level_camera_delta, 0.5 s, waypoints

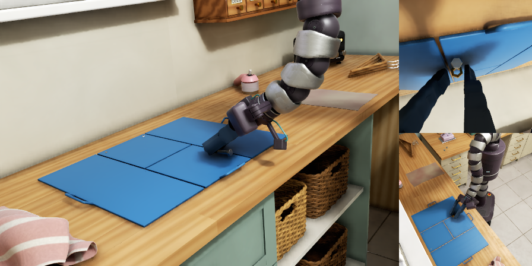R -11 396 994, -73 59 35, -50 -11 -86, 37. Camera 418, -3 34 94, 100 10 0

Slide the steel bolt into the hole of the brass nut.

R501476500498500499499
